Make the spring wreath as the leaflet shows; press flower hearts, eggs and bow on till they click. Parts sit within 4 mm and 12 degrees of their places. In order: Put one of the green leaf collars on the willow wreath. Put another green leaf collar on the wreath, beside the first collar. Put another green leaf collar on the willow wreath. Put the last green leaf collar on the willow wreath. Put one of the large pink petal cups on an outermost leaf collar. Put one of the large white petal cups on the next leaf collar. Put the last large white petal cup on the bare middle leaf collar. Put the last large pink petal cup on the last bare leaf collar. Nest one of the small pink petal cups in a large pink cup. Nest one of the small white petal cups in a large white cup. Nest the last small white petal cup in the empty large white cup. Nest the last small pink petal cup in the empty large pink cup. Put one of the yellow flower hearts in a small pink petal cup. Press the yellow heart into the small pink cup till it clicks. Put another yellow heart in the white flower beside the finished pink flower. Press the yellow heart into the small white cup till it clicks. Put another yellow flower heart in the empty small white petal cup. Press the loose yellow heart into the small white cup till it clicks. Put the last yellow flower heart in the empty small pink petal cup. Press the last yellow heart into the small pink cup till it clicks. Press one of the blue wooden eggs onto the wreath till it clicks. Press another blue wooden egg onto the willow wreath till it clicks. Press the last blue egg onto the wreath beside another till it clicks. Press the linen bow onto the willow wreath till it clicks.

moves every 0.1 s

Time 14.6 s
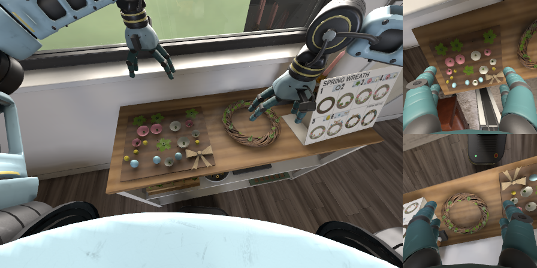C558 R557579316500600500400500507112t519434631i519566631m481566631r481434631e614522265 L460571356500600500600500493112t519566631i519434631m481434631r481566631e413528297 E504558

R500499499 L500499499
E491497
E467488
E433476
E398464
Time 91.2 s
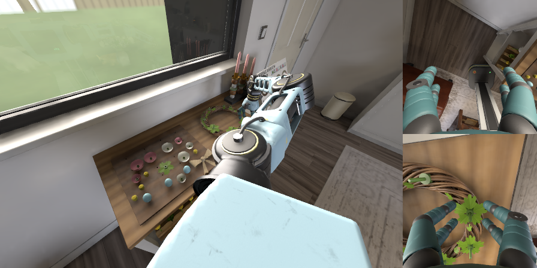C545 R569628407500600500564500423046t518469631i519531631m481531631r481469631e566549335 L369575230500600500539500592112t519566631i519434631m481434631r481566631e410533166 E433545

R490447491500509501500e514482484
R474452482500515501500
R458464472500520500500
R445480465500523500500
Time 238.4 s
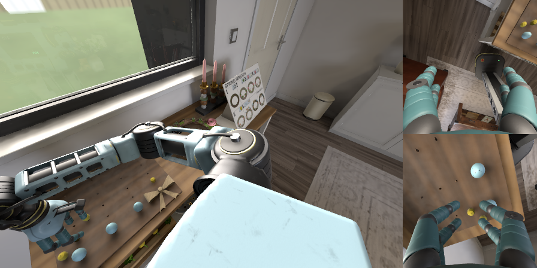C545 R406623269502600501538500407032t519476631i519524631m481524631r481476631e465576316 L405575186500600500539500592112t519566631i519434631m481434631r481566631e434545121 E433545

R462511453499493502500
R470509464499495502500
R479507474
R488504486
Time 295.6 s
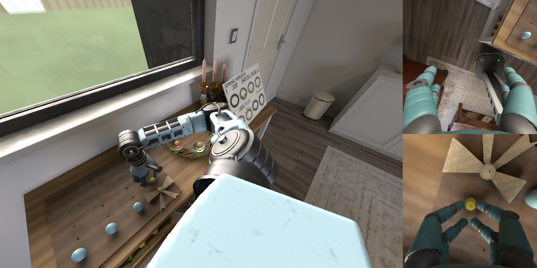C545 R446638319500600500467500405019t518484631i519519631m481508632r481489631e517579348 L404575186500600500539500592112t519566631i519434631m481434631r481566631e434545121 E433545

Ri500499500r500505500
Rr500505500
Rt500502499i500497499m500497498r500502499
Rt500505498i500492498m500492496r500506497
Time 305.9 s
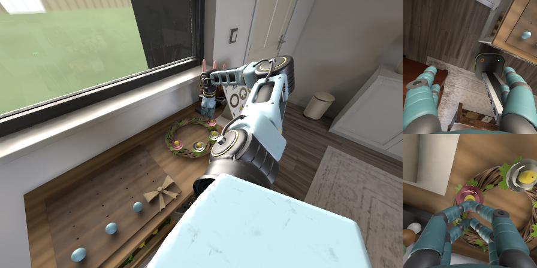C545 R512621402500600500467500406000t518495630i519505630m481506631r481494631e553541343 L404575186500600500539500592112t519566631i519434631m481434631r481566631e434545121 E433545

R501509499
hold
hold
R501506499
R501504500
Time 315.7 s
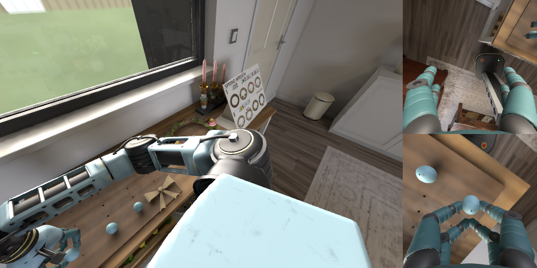C545 R406627258500600500476500403023t518482630i519522631m481504631r481493630e463581309 L405575186500600500539500592112t519566631i519434631m481434631r481566631e434545121 E433545

R502475501
R501485501
hold
hold
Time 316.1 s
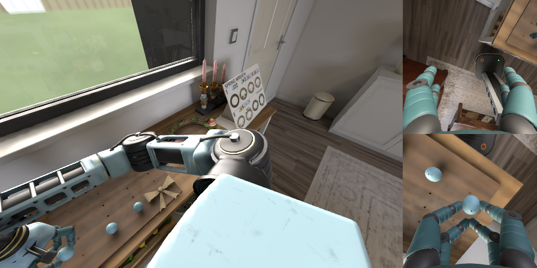C545 R406622258500600500476500403023t518482630i519522631m481504631r481493630e462578309 L405575186500600500539500592112t519566631i519434631m481434631r481566631e434545121 E433545

hold
hold
R505497510
R509495521
R514491539
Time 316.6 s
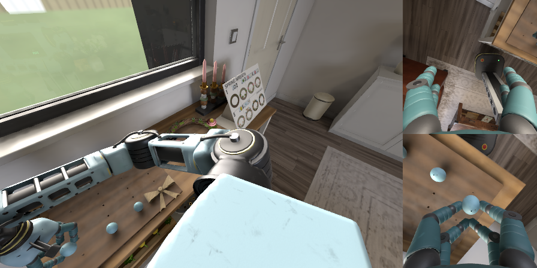C545 R407622262500600500476500403023t518482630i519522631m481504631r481493630e463578311 L405575187500600500539500592112t519566631i519434631m481434631r481566631e435545121 E433545

R519489553
R522487562
R524487567
R524488568
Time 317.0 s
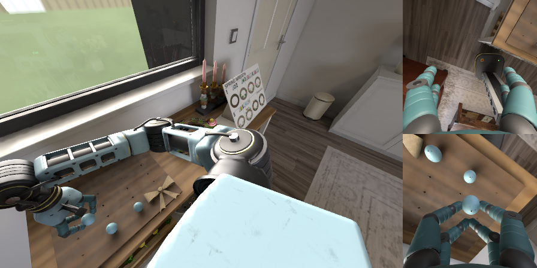C545 R413618280499600500476499403023t518482630i519522631m481504631r481493630e472578325 L405575186500600500539500592112t519566631i519434631m481434631r481566631e434545121 E433545

R524491569
R524494569
R524497570
R525498570
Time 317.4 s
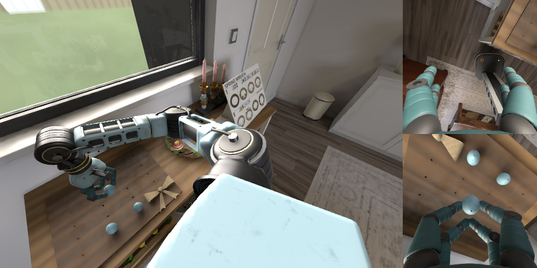C545 R420616302499600499476499403023t518482630i519522631m481504631r481493630e485576338 L405575186500600500539500592112t519566631i519434631m481434631r481566631e434545121 E433545

R525499570
R525499570
R524499570
R524499569
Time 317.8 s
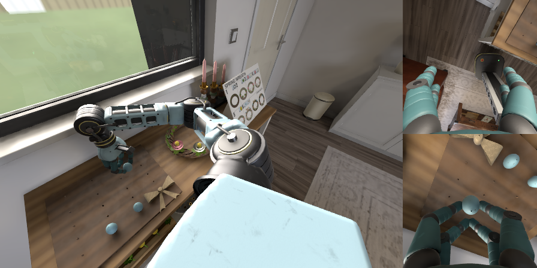C545 R428616324500600499476499403023t518482630i519522631m481504631r481493630e499573346 L405575186500600500539500592112t519566631i519434631m481434631r481566631e434545120 E433545

R524499569
R524499569
R525500569
R525500569t500513496
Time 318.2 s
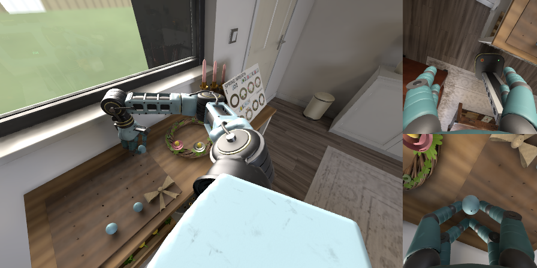C545 R434616343500600499476499403023t518482630i519522631m481504631r481493630e510570350 L405575186500600500539500592112t519566631i519434631m481434631r481566631e434545120 E433545

R524500568
R524499568
R523499567
R522499561
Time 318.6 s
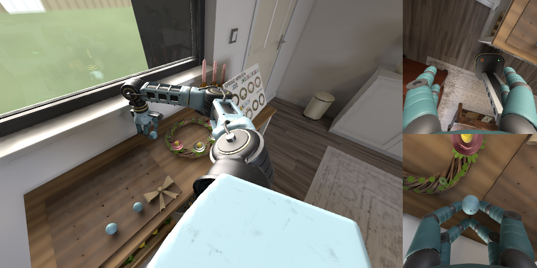C545 R442616367500600499476499403023t518482631i519521631m481504631r481493630e516567351 L405575186500600500539500592112t519566631i519434631m481434631r481566631e434545120 E433545

R520499553
R515499541
R511499529
R506499517
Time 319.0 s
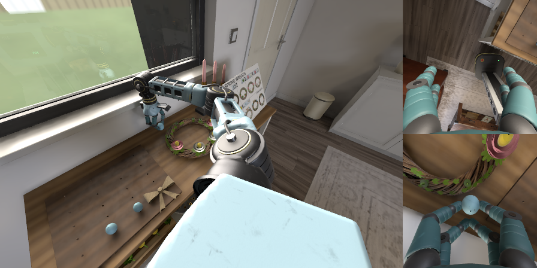C545 R447616380500600499476499403023t518482631i519521631m481504631r481493630e517566351 L405575186500600500539500592112t519566631i519434631m481434631r481566631e434545120 E433545

hold
hold
hold
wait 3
R501499497
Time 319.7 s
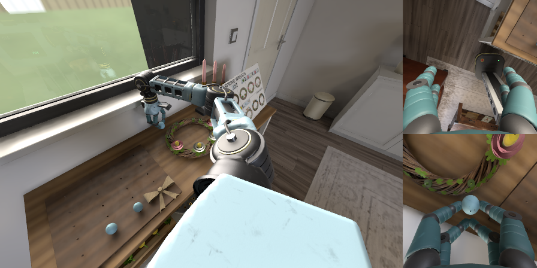C545 R447616382500600500476500403023t518482631i519521631m481504631r481493630e517565351 L405575186500600500539500592112t519566631i519434631m481434631r481566631e434545120 E433545

hold
hold
hold
hold
R511507497
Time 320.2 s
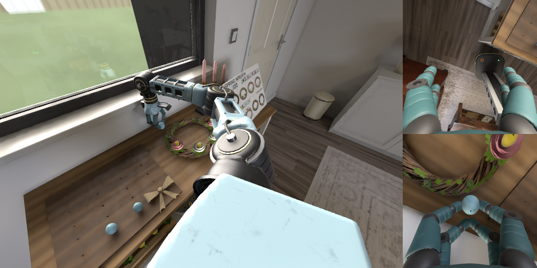C545 R447616381500600500476500403023t518482631i519521631m481504631r481493630e518565351 L405575186500600500539500592112t519566631i519434631m481434631r481566631e434545120 E433545

R520515494
R522523494
R518526495
R510523497
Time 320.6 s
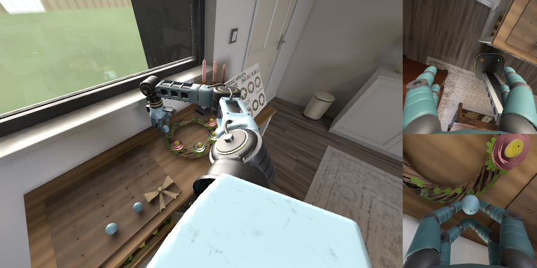C545 R452622380500600500476500403023t518482631i519521631m481504631r481493630e524565352 L405575186500600500539500592112t519566631i519434631m481434631r481566631e434545120 E433545

R504518498
R501513499
R501510499
R501506499
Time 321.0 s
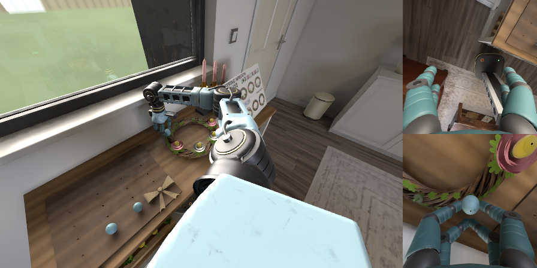C545 R453627380500600500476500403023t518482631i519521631m481504631r481493630e524566351 L404575186500600500539500592112t519566631i519434631m481434631r481566631e434545120 E433545

R501503499
hold
hold
hold
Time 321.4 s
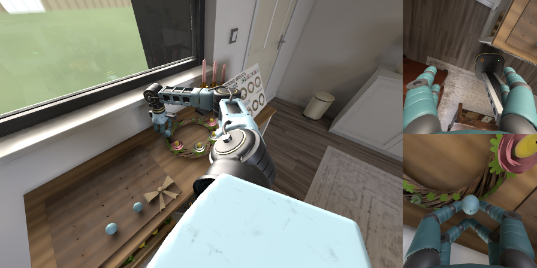C545 R453628380500600500476500403023t518482631i519521631m481504631r481493630e524566351 L404575186500600500539500592112t519566631i519434631m481434631r481566631e434545120 E433545

R501501499t500516494i499472488m500475484r500524486
R501504499t500523490i499463480m500467475r500532477
R501507499t500524488i499462478m500466473r500533475
R501509500m500466473r500534475
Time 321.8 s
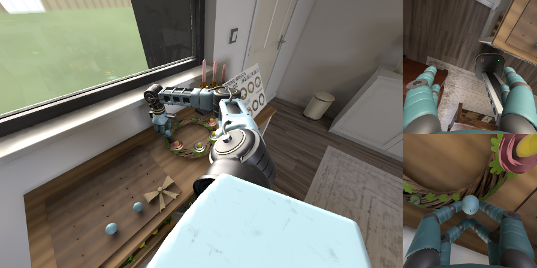C545 R453629379500600500476500403022t518482631i519520631m481503631r481494630e524567351 L404575186500600500539500592112t519566631i519434631m481434631r481566631e434545120 E433545

R501510500m500466473
R501511499
hold
hold
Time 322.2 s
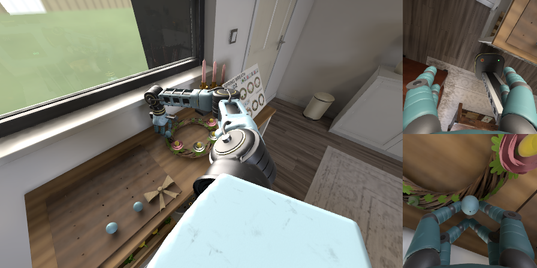C545 R453630380500600500475500403022t518481630i519520630m481503631r481494630e523567352 L404575187500600500539500592112t519566631i519434631m481434631r481566631e434545121 E433545

R500504500t501526488i500464480
R500499500
R501496500
R501494500
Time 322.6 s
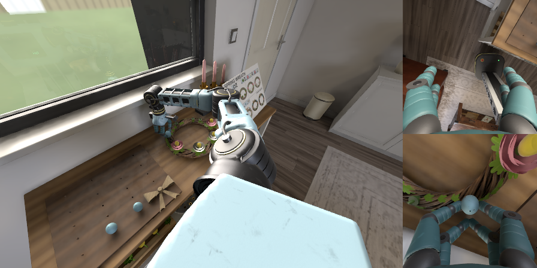C545 R453630380501600500476500403022t519481630i519520630m481503631r481494630e523567351 L404575186500600500539500592112t519566631i519434631m481434631r481566631e434545121 E433545

R501494500
hold
hold
hold
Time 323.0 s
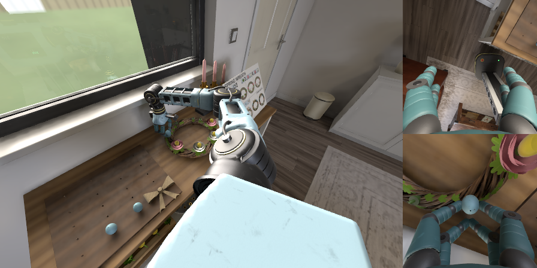C545 R453629379500600500476500403022t519482630i519520630m481503631r481494630e524567351 L404575186500600500539500592112t519566631i519434631m481434631r481566631e434545120 E433545

hold
hold
R500501499t499518493i500472487m500474483r500525484
R501502499t500505498i500491497m500492496r500508496
R501502499t500499500i500501500m500501500r500499500
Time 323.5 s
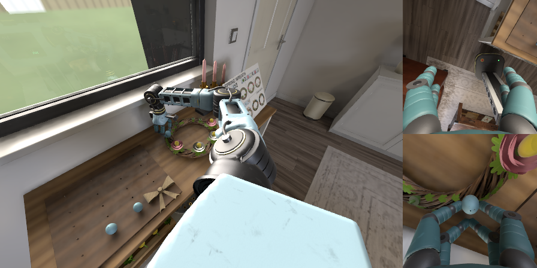C545 R453630380500600500476500403023t519481630i519521631m481504631r481493631e524567351 L405575186500600500539500592112t519566631i519434631m481434631r481566631e434545120 E433545

Rt500497500i500503500m500503500r500497500
R501499499t500495500i500505500m500506500r500494500
R501496499t500484501i500516500m500525500r500479500
R501487499i500514500r500479500
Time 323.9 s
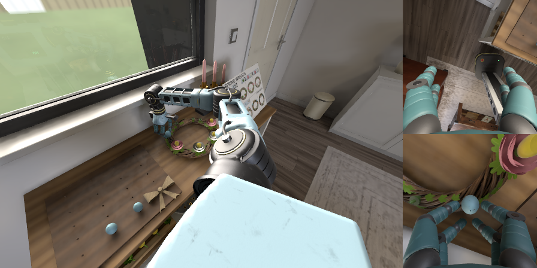C545 R453629380500600500476500403043t519471631i519530631m481517632r481481631e524567351 L404575186500600500539500592112t519566631i519434631m481434631r481566631e434545120 E433545

R500474498t500493501i500507500
R499458492t500501500i500498500r500492500
R496448483500499500500
R491455465m500502500
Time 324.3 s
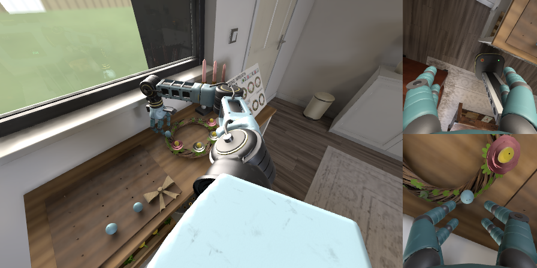C545 R452617377499600500476500403047t519468631i519532631m481530631r481470631e525564351 L404575186500600500539500592112t519566631i519434631m481434631r481566631e434545120 E433545

R485468448500498500500r500499500
R481484434
R480494428
R479500426499498500500
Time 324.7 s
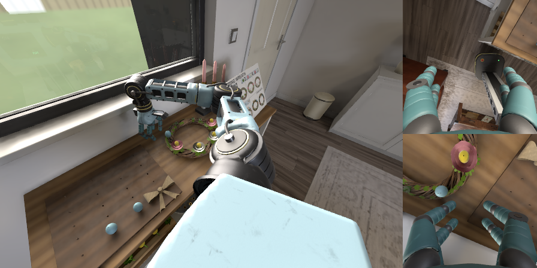C545 R447611358500600501477501403046t519469631i519531631m481531631r481469631e524564352 L404575186500600500539500592112t519566631i519434631m481434631r481566631e434545120 E433545

R480503425
R480503425499498500500e471511497
R479503425499498500500
R480504425
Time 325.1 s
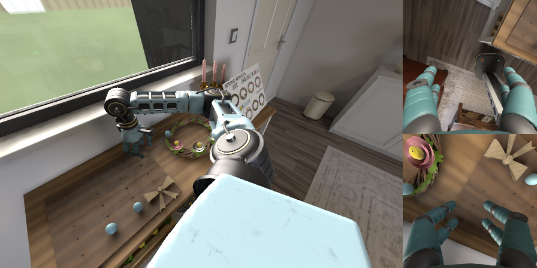C545 R440612335500600501479501402046t519469631i519531631m481531631r481469631e515567351 L404575186500600500539500592112t519566631i519434631m481434631r481566631e434545120 E433545

R480507425499498500500
R480510426499498500500
R480513427499498500500
R480515428499498500500
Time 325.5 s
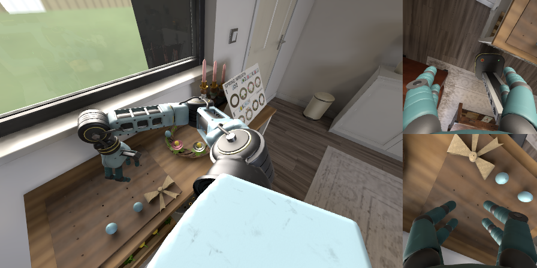C545 R433615312500600501481501402046t519469631i519531631m481531631r481469631e502573347 L405575186500600500539500592112t519566631i519434631m481434631r481566631e434545121 E433545

R480517428499498500500
R481519429
R481521430499498501500
R483520436499498501500
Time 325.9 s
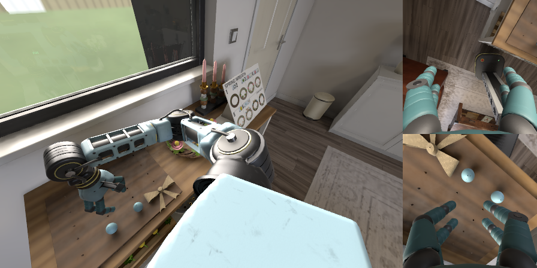C545 R427622289501600500483501401046t519469631i519531631m481531631r481469631e487579338 L405575186500600500539500592112t519566631i519434631m481434631r481566631e434545121 E433545

R485518443
R489514456
R492510469
R496506482
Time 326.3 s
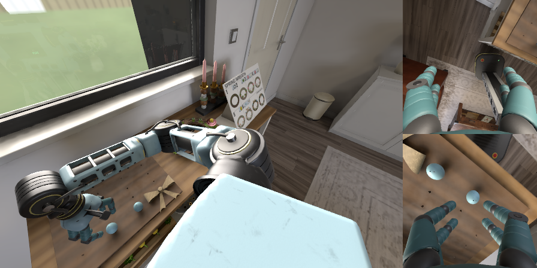C545 R423626276501600500484500401046t519469631i519531631m481531631r481469631e478583328 L405575186500600500539500592112t519566631i519434631m481434631r481566631e434545121 E433545

hold
hold
hold
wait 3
R502500502
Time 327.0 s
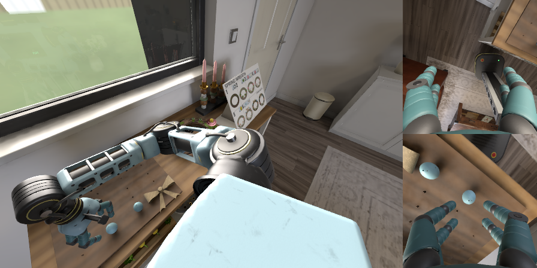C545 R422627274500600500484500401046t519469631i519531631m481531631r481469631e477583327 L405575186500600500539500592112t519566631i519434631m481434631r481566631e434545121 E433545

hold
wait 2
R501499501
hold
hold
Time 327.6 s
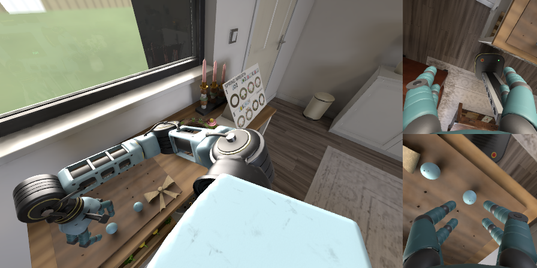C545 R422627275500600500484500401046t519469631i519531631m481531631r481469631e477583327 L405575186500600500539500592112t519566631i519434631m481434631r481566631e434545121 E433545

R501507501
R501515501
R502522500
R502524500
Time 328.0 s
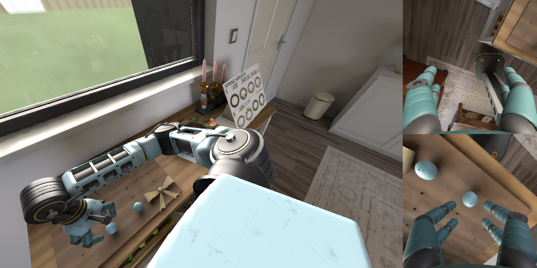C545 R422631275500600500484500401046t519469631i519531631m481531631r481469631e477585327 L405575186500600500539500592112t519566631i519434631m481434631r481566631e434545121 E433545

R502521500
R501516501
R501510501
hold
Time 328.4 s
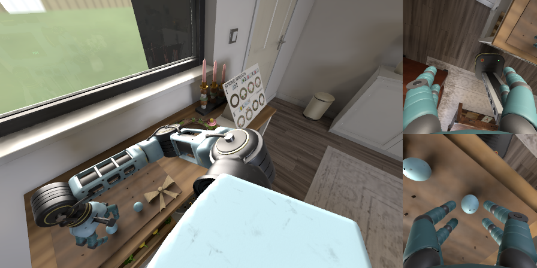C545 R422636275500600500484500401046t519469631i519531631m481531631r481469631e478587327 L405575186500600500539500592112t519566631i519434631m481434631r481566631e434545121 E433545

hold
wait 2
Rt500505500i500495500m500495500r500505500
hold
Rt500505500i500495500m500495500r500505500
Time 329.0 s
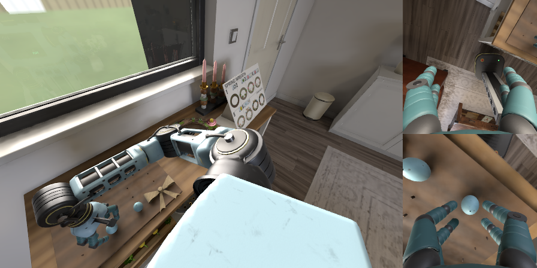C545 R422637275500600500484500401040t519472631i519528631m481528631r481472631e479587327 L405575186500600500539500592112t519566631i519434631m481434631r481566631e434545121 E433545

Rt500505500i500495500m500494500r500505500
Rt500505500i500495500m500494500r500505500
Rt500505500i500495500m500494500r500505500
Rt500505500i500495500m500494500r500505500
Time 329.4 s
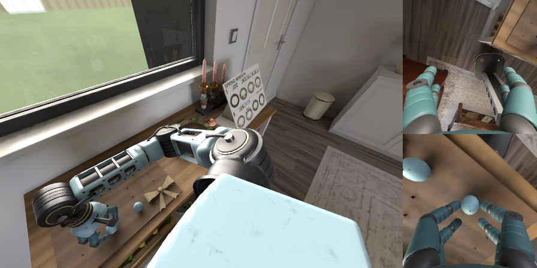C545 R422637275500600500484500401029t519478631i519523631m481522631r481477631e479587327 L405575186500600500539500592112t519566631i519434631m481434631r481566631e434545121 E433545

Rt500505500i500498500m500494500r500505500
Rt500499500i500501500m500494500r500505500
Rt500499500m500494500r500505500
Rm500494500r500505500
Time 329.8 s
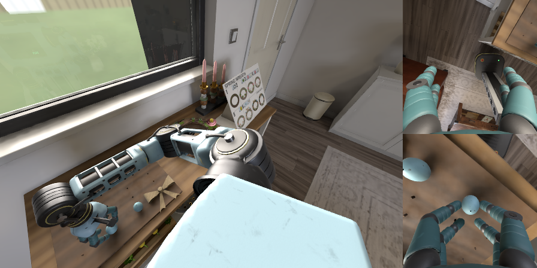C545 R422637275500600500484500401030t519478631i519524631m481515631r481483631e479587327 L405575186500600500539500592112t519566631i519434631m481434631r481566631e434545121 E433545

Ri500499500m500494500r500505500
Rm500494500r500505500
Rm500494500r500505500
Rm500494500r500505500
